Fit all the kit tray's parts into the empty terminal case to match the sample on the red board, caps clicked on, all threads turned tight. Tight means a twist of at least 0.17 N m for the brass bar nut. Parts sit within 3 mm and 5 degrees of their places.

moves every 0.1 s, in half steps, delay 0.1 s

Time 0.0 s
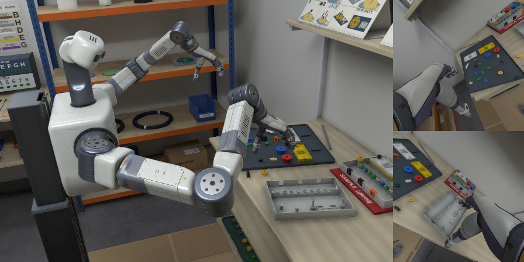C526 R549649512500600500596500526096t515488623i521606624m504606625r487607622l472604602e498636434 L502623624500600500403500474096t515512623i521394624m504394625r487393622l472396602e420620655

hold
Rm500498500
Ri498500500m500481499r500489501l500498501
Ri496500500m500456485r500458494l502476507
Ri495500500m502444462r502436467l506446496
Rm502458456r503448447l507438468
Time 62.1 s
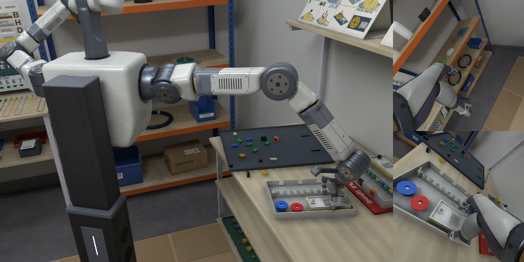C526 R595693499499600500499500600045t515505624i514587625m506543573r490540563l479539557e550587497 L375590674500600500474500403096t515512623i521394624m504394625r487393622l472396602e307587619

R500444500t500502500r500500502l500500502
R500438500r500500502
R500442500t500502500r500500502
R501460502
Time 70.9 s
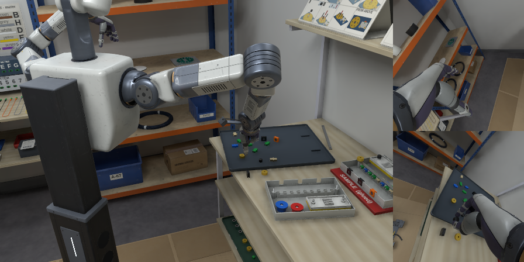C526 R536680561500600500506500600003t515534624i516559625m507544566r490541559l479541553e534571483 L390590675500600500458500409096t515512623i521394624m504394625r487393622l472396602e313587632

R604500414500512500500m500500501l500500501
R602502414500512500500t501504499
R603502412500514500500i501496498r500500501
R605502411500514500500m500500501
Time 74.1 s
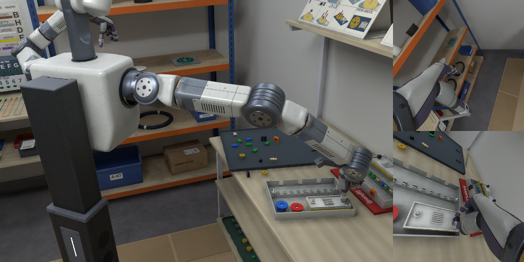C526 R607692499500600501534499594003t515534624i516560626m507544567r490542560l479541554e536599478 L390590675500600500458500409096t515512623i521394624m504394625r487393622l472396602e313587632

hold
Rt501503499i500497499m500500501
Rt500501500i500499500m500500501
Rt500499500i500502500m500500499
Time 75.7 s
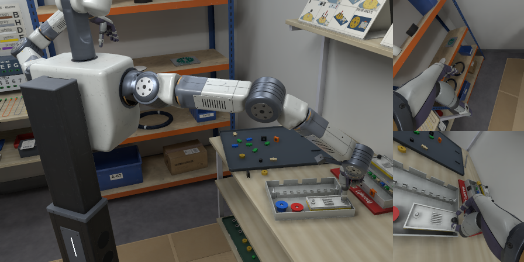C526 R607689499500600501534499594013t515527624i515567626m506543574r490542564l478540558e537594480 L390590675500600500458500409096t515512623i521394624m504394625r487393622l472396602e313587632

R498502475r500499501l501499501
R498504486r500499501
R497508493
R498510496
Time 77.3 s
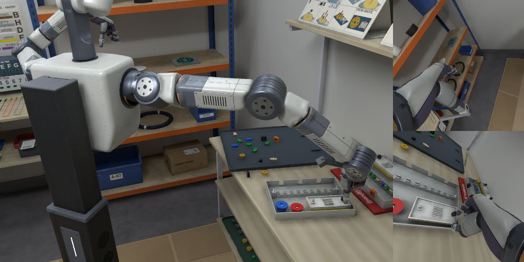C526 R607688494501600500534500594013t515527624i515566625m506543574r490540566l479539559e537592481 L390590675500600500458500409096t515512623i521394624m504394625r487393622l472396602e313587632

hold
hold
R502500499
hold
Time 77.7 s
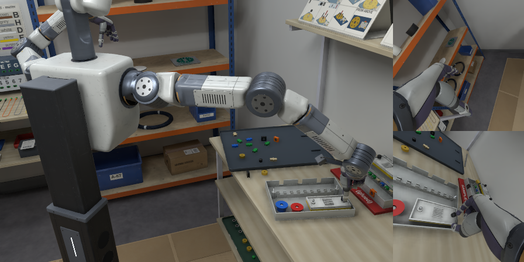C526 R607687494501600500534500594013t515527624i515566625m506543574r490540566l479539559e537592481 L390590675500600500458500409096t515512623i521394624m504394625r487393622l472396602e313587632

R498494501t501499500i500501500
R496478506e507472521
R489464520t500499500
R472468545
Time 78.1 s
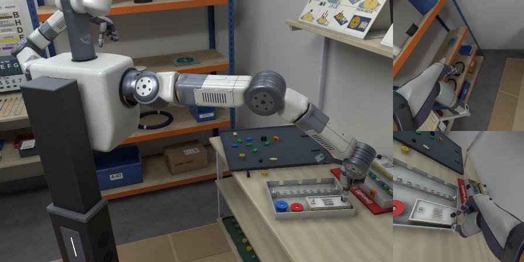C526 R606686495501600500534500594014t515527624i515567625m506543574r490540566l479539559e538590483 L390590675500600500458500409096t515512623i521394624m504394625r487393622l472396602e313587632

R453478573
R438488594
R432494606500502500500
R429498609
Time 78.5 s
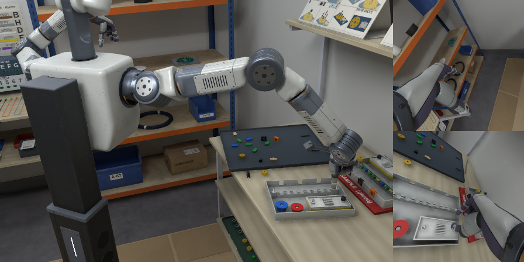C526 R597681510501600500534500594014t515526624i515567625m506543574r490540566l479539559e537571491 L390590675500600500458500409096t515512623i521394624m504394625r487393622l472396602e313587632

R431500608501502502500
R431500608501502502500
R431500608e493478509
R430500611500502500500e494488502
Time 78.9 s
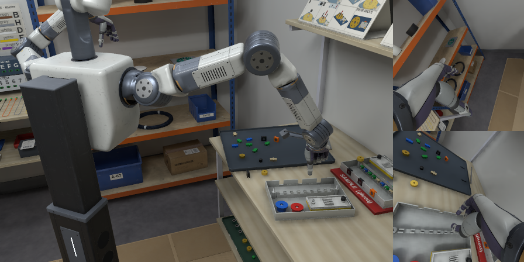C526 R585681529500600500536500593014t515526624i515567625m506543574r490540566l479539559e536565493 L390590675500600500458500409096t515512623i521394624m504394625r487393622l472396602e313587632

R429500609e498500494
R429500609502502499500e503520481
R431500608502502499500
R431502608
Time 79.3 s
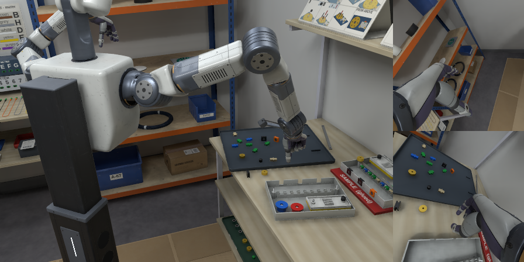C526 R572681551501600499537500593014t515526624i515567625m506543574r490540566l479539559e535565492 L390590675500600500458500409096t515512623i521394624m504394625r487393622l472396602e313587632

R435504602501502502500
R444510587e516580487
R456512569500502500500e514574496
R464514559e513552514
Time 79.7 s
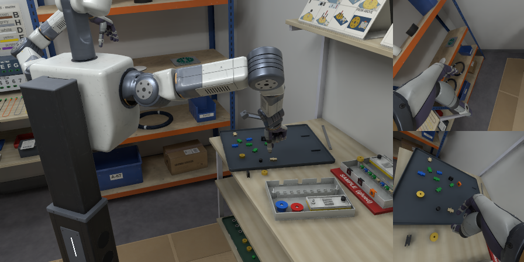C526 R559682571500600500538500593014t515526624i515567625m506543574r490540566l479539559e538578489 L390590675500600500458500409096t515512623i521394624m504394625r487393622l472396602e313587632

R472526547502502499500e513532536
R479544537e514522553
R485556526e512520554
R490554513e509520540
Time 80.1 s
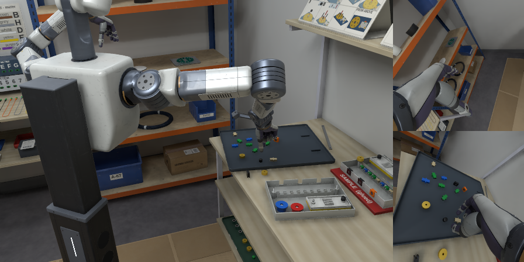C526 R553687580501600499539500592014t515526624i515567625m506543574r490540566l479539559e541586495 L390590675500600500458500409096t515512623i521394624m504394625r487393622l472396602e313587632

R496538502e504516524
R499520498
hold
hold
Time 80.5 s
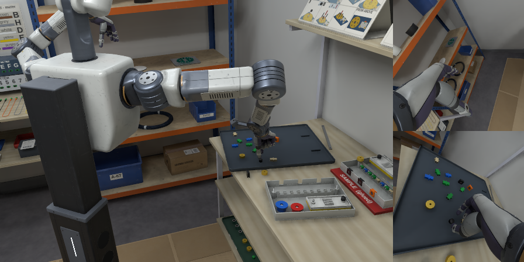C526 R552695582500600500539500592014t515526624i515567625m506543574r490540566l479539559e542589501 L390590675500600500458500409096t515512623i521394624m504394625r487393622l472396602e313588632

hold
R502512499500502500500e502492519
R502524499e503484547
R502530499e502474569
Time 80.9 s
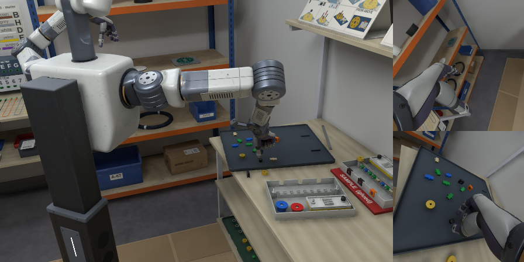C526 R552695582500600500540500592014t515526624i515567625m506543574r490540566l479539559e542588502 L390590675500600500458500409096t515512623i521394624m504394625r487393622l472396602e313587632

R500528500e498468575
R500520500501500502500e495474570
R500512500e493476555
hold
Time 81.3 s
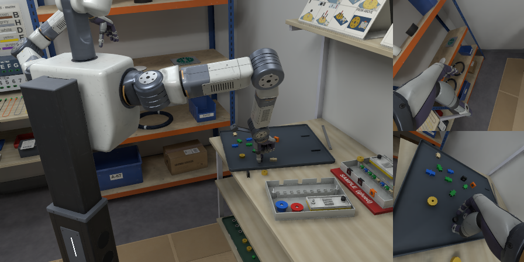C526 R552701582500600500540500592014t515526624i515567625m506543574r490540566l479539559e542583515 L390590675500600500458500409096t515512623i521394624m504394625r487393622l472396602e313587632

hold
hold
hold
hold
Rt500505500i500496500
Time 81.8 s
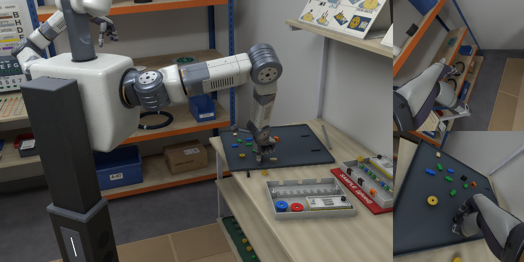C526 R552701582500600500540500592014t515526624i515567625m506543574r490540566l479539559e542582519 L390590675500600500458500409096t515512623i521394624m504394625r487393622l472396602e313587632

hold
Rt500506500i500496500
Rt500505500i500496500
Rt500505500i500496500
Ri500495500
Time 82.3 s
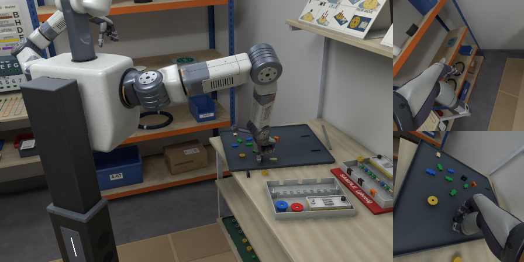C526 R552701582500600500540500592006t515532625i516562625m506543574r490540566l479539559e542582519 L390590675500600500458500409096t515512623i521394624m504394625r487393622l472396602e313587632

Rt500505499i500496499m500500499
Rt501509497i501492497m500500497r500500498l500500498
Rt501512496i502490496r500500497
Rm500500497l501500497
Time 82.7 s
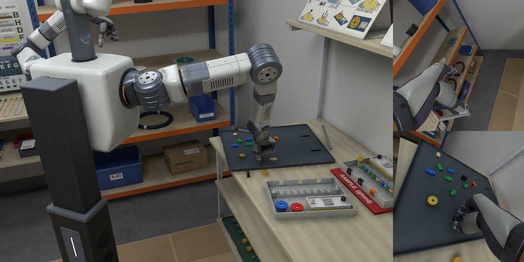C526 R552701582500600500540500592002t515534624i516560625m506543573r490540565l479539558e542582519 L390590675500600500458500409096t515512623i521394624m504394625r487393622l472396602e313587632

R500490500t501512496i502490497m500500497r500500497
R500468500m500500497r500500497l501501498
R501440497t501511497m500500497l500500498
R504416489t501510497i501489496m500500497r500500497l500500498
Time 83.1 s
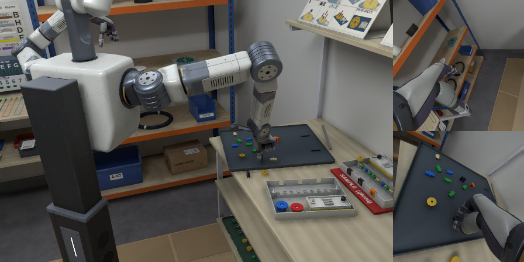C526 R552698582500600500540500592001t515535624i516560625m506543569r490540561l479540556e541580518 L390590675500600500458500409096t515512623i521394624m504394625r487393622l472396602e313587632

R515414463
R528428429500498500500m500500497r500501497l500501498
R539454403
R539480398m500500497l500501498
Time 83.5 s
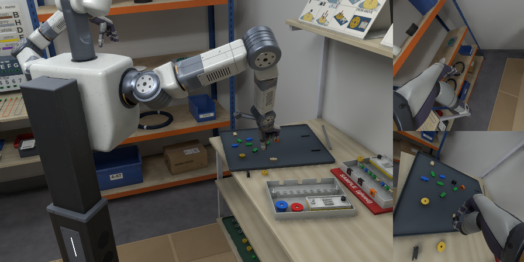C526 R556682572500600501539499592002t515535624i516560625m506544566r491540558l479540553e538567508 L389590676500600500458500409096t515512623i521394624m504394625r487393622l472396602e313587632

R536494402498498501500m500501498r499501498
R534498411
R532498418
R531500421m500501499r500502499l500501499
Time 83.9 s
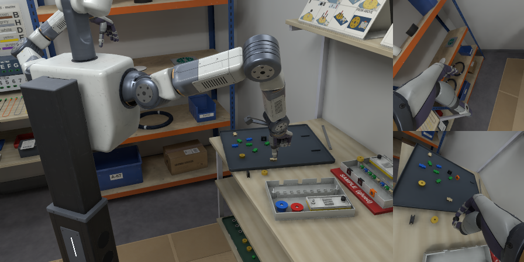C526 R563681554500600500538500592002t515535624i516560625m506545563r490541556l478541552e535568486 L390590675500600500458500409096t515512623i521394624m504394625r487393622l472396602e313588632

R532500417500498500500
R535502409e472518431
R537502404500498500500
R541500393
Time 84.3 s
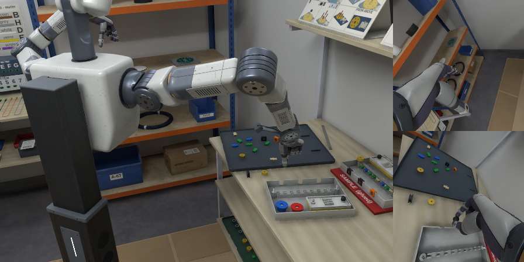C526 R569681537500600501537499593003t515535624i516560625m507545563r490543556l478542551e529572471 L390590675500600500458500409096t515512623i521394624m504394625r487393622l472396602e313587632

R545500382498498501500
R548502375498498501500
R545506378500498500500
R541518393
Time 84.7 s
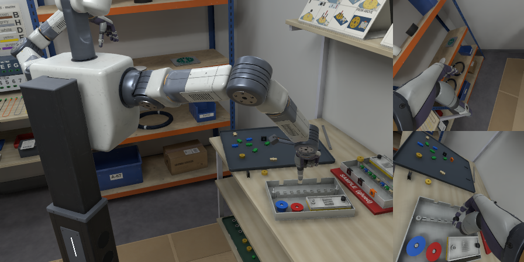C526 R577681514500600500536500593003t515535624i516560625m507545563r490543556l478542551e523575461 L390590675500600500458500409096t515512623i521394624m504394625r487393622l472396602e313587632

R533530414
R520540450
R508542479
R502530499
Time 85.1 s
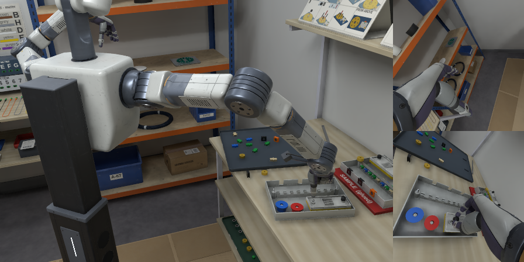C526 R583688499500600501536499593003t515535624i516560625m507545563r490543556l478542551e523582458 L390590675500600500458500409096t515512623i521394624m504394625r487393622l472396602e313587632

hold
hold
hold
hold
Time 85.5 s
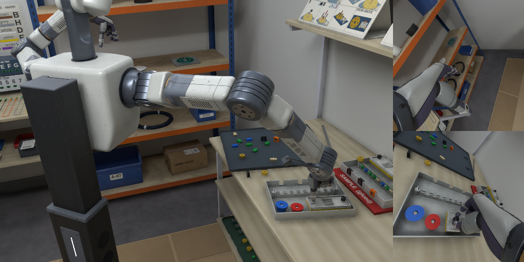C526 R583690499500600501536500593003t515535624i516560625m507545563r490543556l478542551e524583459 L390590675500600500458500409096t515512623i521394624m504394625r487393622l472396602e313587632

hold
R499502498
R499506498
R499508498
R500508500
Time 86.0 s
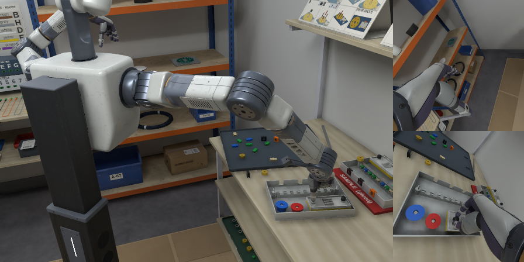C526 R582691499500600500536500593003t515535624i516560625m507545563r490543556l478542551e524584459 L390590675500600500458500409096t515512623i521394624m504394625r487393622l472396602e313587632

R500506500
R500504500500498500500
R500504500
R500504500
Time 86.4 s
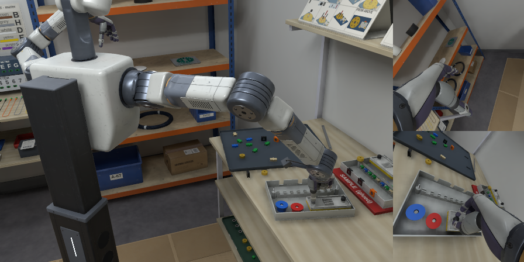C526 R582691499500600501535500594003t515535624i516560625m507545563r490543556l478542551e524584459 L390590675500600500458500409096t515512623i521394624m504394625r487393622l472396602e313587632

R500506500
R500506500
hold
R500502500
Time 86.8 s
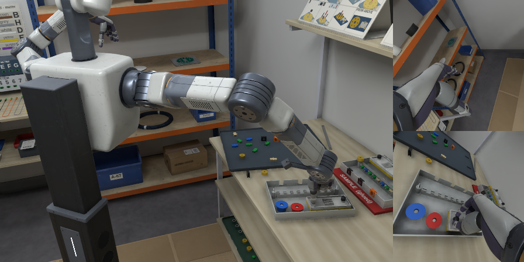C526 R583692499500600500535500594003t515535624i516560625m507545563r490543556l478542551e524585459 L390590675500600500458500409096t515512623i521394624m504394625r487393622l472396602e313587632

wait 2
Rt501506498i501494498
Rt500501500i500499500
Rt500498500i500502500
Rt500496500i500504500
Rt500496500i500504500
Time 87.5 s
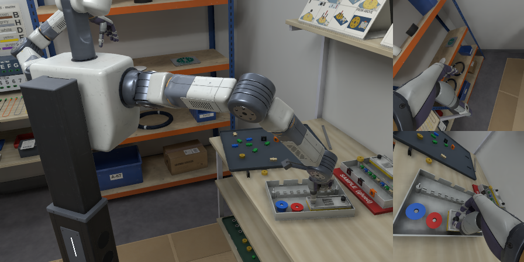C526 R583692499500600500535500594005t515534624i515561625m507545563r490543556l478542551e524585459 L390590675500600500458500409096t515512623i521394624m504394625r487393622l472396602e313587632

hold
Rt500496500m500498504r500498504l500498504
Rm500499504r500499504l500499503
R500496500i499501500m500500506r500498507l501498506
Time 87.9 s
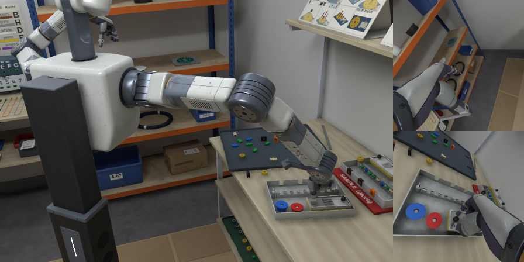C526 R583692499500600500535500594010t515530624i516565625m507545563r490543556l478541551e524585459 L390590675500600500458500409096t515512623i521394624m504394625r487393622l472396602e313587632

R500490500m500500504r500500504
R499484498m500498505r500500504l500500503
R498480496m500498504r500500502l500500502
R498482490r500500502l500500502
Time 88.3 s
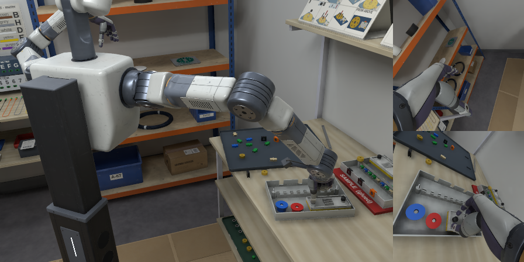C526 R582691499500600500535500594012t515528624i515566625m507543569r490541563l479540557e524584459 L390590675500600500458500409096t515512623i521394624m504394625r487393622l472396602e313587632

R497490477m500500502e487496486
R498496475r500499501
R498502479m500501501r500499501
R497506488m500501501
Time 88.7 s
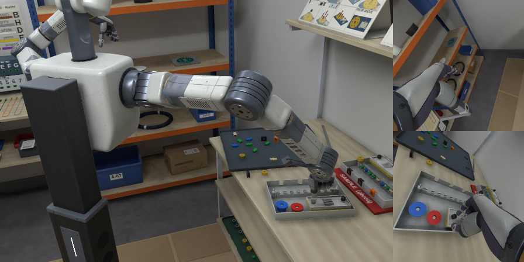C526 R582688496500600500535500594012t515528624i515566625m507542573r490541565l478539559e522583457 L390590675500600500458500409096t515512623i521394624m504394625r487393622l472396602e313587632

R498508494r500500501
R499508498m499501501
R499510498
R498516496
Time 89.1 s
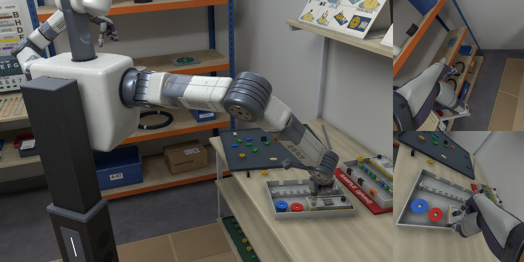C526 R582689494500600501535499594012t515528624i515566625m507543573r490540566l478539559e522583456 L390590675500600500458500409096t515512623i521394624m504394625r487393622l472396602e313587632

R498520496
R498522494
R498522494496500502500i500500501
R498516496
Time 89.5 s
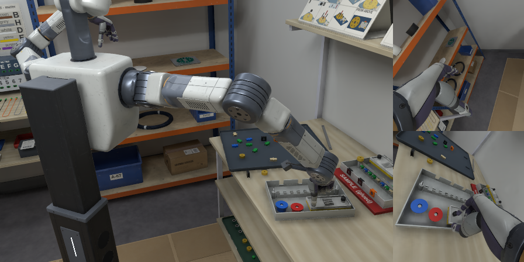C526 R581690494501600502536498593012t515528624i515566625m506543574r490540566l478540559e522584456 L389590675500600500458500409096t515512623i521394624m504394625r487393622l472396602e313587632

R500504500
R501494502
R502488504
R501484502
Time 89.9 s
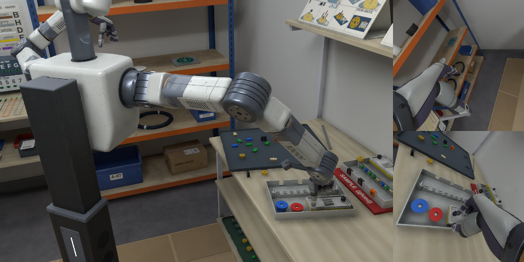C526 R581689494500600501536499593013t515528624i515567626m506543574r490540566l478540559e521583456 L390590675500600500458500409096t515512623i521394624m504394625r487393622l472396602e313587632

R498488501
hold
hold
hold
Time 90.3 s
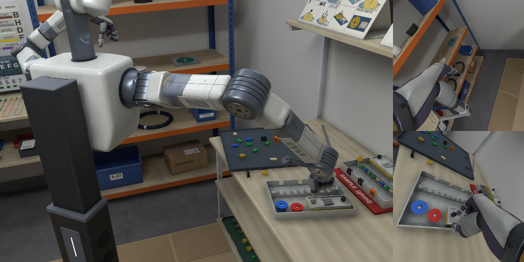C526 R581687494500600500536500593013t515528624i515567626m506543574r490540566l478540559e521581456 L389590675500600500458500409096t515512623i521394624m504394625r487393622l472396602e313587632

hold
R500500500
R499490503t500492500i500507499
R498472510
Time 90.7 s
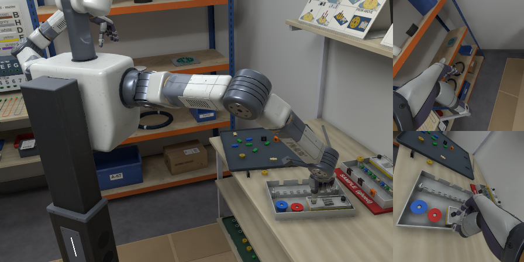C526 R582687494500600500536500593013t515528624i515567626m506543574r490540566l478540559e521581456 L390590675500600500458500409096t515512623i521394624m504394625r487393622l472396602e313587632

R491462530i500506500
R480466565500502500500
R467480601500504500500
R462490623500506500500
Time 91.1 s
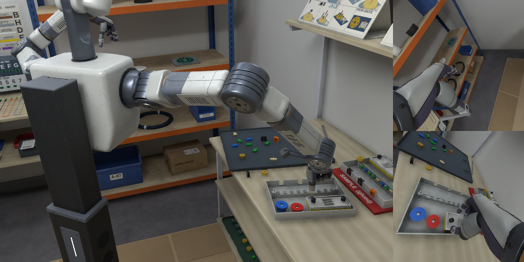C526 R580681500500600500536500593024t515520624i515574626m506544574r490540566l478540559e520576456 L390590675500600500458500409096t515512623i521394624m504394625r487393622l472396602e313587632

R460496635500508500500
R458500636500508500500
R460500629500508500500
R467500610502508499500
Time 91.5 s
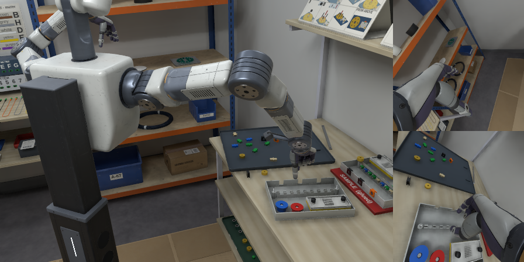C526 R572680525500600499541501591024t515520624i515574626m506544574r490540566l478540559e525571465 L390590675500600500458500409096t515512623i521394624m504394625r487393622l472396602e313587632

R470500598502506499500
R472500591502506499500
R472500591500506500500
R472500593500508500500
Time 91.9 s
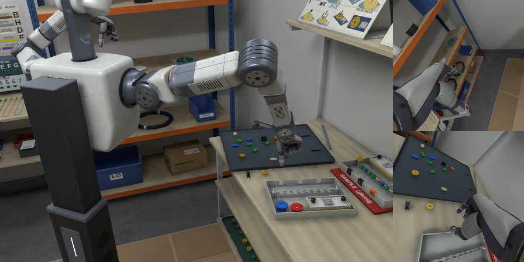C526 R566680545500600500545500589024t515520624i515574626m506544574r490540566l478540559e532568479 L390590675500600500458500409096t515512623i521394624m504394625r487393622l472396602e313587632

R471500600500508500500
R467498610502508499500
R463500621500508500500e513488621
R460500629500508500500e504488635
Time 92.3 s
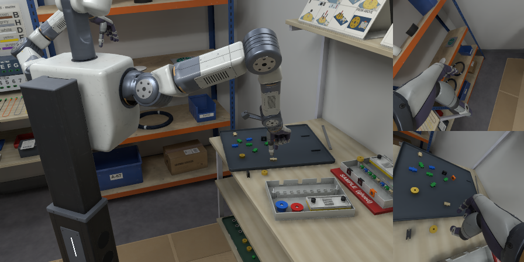C526 R560680568500600500550500586024t515520624i515574626m506544574r490540566l478540559e537565503 L390590675500600500458500409096t515512623i521394624m504394625r487393622l472396602e313587632

R458504634500508500500e494496647
R458510634502506499500e484502640
R461526621502506499500
R470548591502506499500
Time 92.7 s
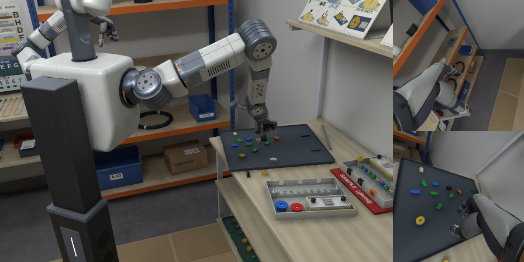C526 R553681590500600499554501584024t515520624i515574626m506544574r490540566l478540559e536564525 L390590675500600500458500409096t515512623i521394624m504394625r487393622l472396602e313587632

R482562554
R494550522
R502532506e500524520
R502522499e475498554
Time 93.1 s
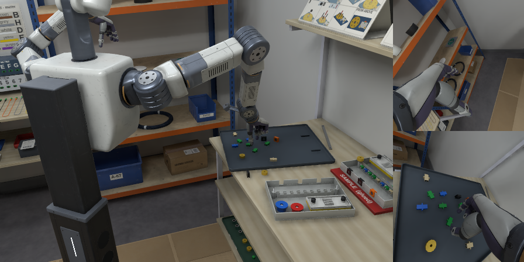C526 R549692604500600500557500582024t515520624i515574626m506544574r490540566l478540559e535574541 L390590675500600500458500409096t515512623i521394624m504394625r487393622l472396602e313587632

R499518498e448480592
hold
hold
hold
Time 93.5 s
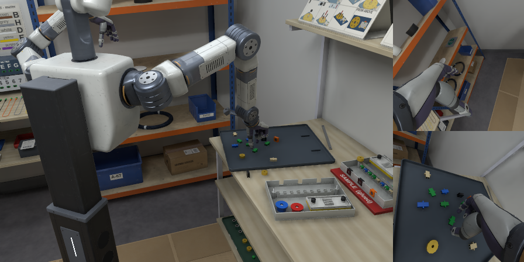C526 R549694604500600500556500583024t515520624i515574626m506544574r490540566l478540559e528571553 L389590676500600500458500409096t515512623i521394624m504394625r487393622l472396602e313587632

hold
hold
hold
hold
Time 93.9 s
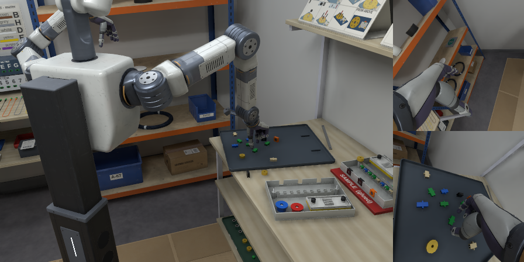C526 R549694603500600500557500582024t515520624i515574626m506544574r490540566l478540559e528571553 L390590675500600500458500409096t515512623i521394624m504394625r487393622l472396602e313587632

hold
hold
hold
hold
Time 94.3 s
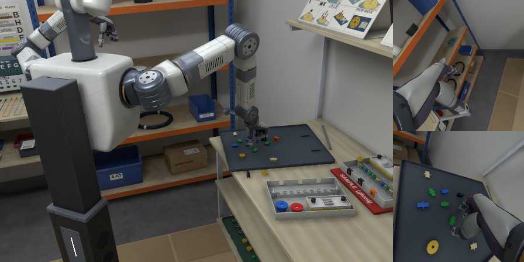C526 R549694604500600500557500582024t515520624i515574626m506544574r490540566l478540559e528571553 L390590675500600500458500409096t515512623i521394624m504394625r487393622l472396602e313587632

hold
hold
hold
hold
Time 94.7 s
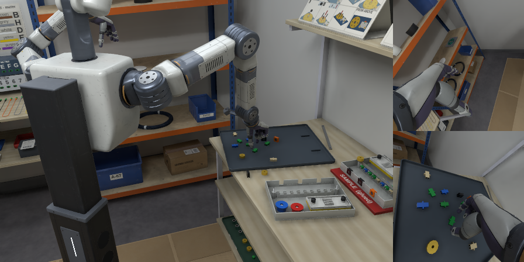C526 R549694604500600500557500582024t515520624i515574626m506544574r490540566l478540559e528571553 L390590675500600500458500409096t515512623i521394624m504394625r487393622l472396602e313587632

hold
hold
R499502498t501505500i500494500
R499498498
R500482500t501505500i500494499
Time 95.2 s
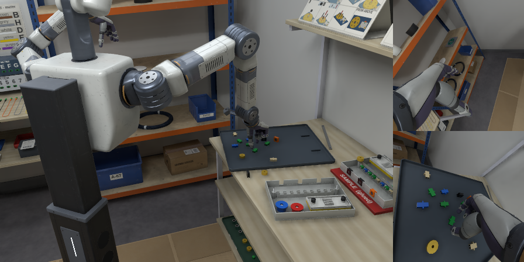C526 R549694603500600500557500582019t515523624i515570626m506543574r490540566l478540559e528571552 L390590675500600500458500409096t515512623i521394624m504394625r487393622l472396602e313587632

R503458497t500504500i500494499e500464476
R516438476500496500500t500503500i500495500e517456434
R534434448500490500500t500503500e535460389
R555452415498484501500t500504500e549484350
